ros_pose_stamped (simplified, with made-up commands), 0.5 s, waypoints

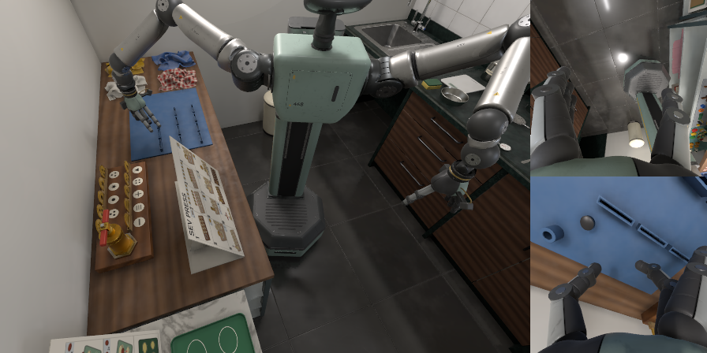R -68 -758 869, 1 0 -100, 57 82 0, 50, tips 0 -35 145, 23 101 130, 0 32 147, -23 102 129. L 434 372 1015, 0 0 -100, 0 -100 0, 126, tips 0 76 145, 23 -74 147, 0 -74 147, -23 -74 147. Base. Camera 890 -183 1706, -61 2 -79, -2 100 4
right_pose: {position: {x: -0.0681, y: -0.7577, z: 0.8693}, orientation: {x: 0.300, y: 0.954, z: 0.001, w: 0.003}}
right_gripper: {position: 0.0499}
right_thumb: {thumb_x: 0.0000, thumb_y: -0.0352, thumb_z: 0.1450}
right_index: {index_x: 0.0230, index_y: 0.1015, index_z: 0.1302}
right_middle: {middle_x: 0.0000, middle_y: 0.0324, middle_z: 0.1468}
right_ring: {ring_x: -0.0230, ring_y: 0.1024, ring_z: 0.1291}
left_pose: {position: {x: 0.4343, y: 0.3717, z: 1.0150}, orientation: {x: 1.000, y: 0.000, z: -0.001, w: 0.000}}
left_gripper: {position: 0.1261}
left_thumb: {thumb_x: 0.0000, thumb_y: 0.0757, thumb_z: 0.1449}
left_index: {index_x: 0.0230, index_y: -0.0741, index_z: 0.1465}
left_middle: {middle_x: 0.0000, middle_y: -0.0741, middle_z: 0.1465}
left_ring: {ring_x: -0.0230, ring_y: -0.0741, ring_z: 0.1465}
base: {forward: 0.0000, left: 0.0000, turn_left: 0.000}

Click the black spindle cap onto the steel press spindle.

right_pose: {position: {x: -0.1430, y: -0.7693, z: 0.8403}, orientation: {x: 0.389, y: 0.921, z: 0.001, w: 0.000}}
right_gripper: {position: 0.0502}
right_thumb: {thumb_x: 0.0000, thumb_y: -0.0349, thumb_z: 0.1448}
right_index: {index_x: 0.0230, index_y: 0.1033, index_z: 0.1292}
right_middle: {middle_x: 0.0000, middle_y: 0.0321, middle_z: 0.1466}
right_ring: {ring_x: -0.0230, ring_y: 0.1025, ring_z: 0.1290}
left_pose: {position: {x: 0.4341, y: 0.3717, z: 1.0153}, orientation: {x: 1.000, y: 0.000, z: -0.001, w: -0.001}}
base: {forward: 0.0001, left: 0.0000, turn_left: 0.000}
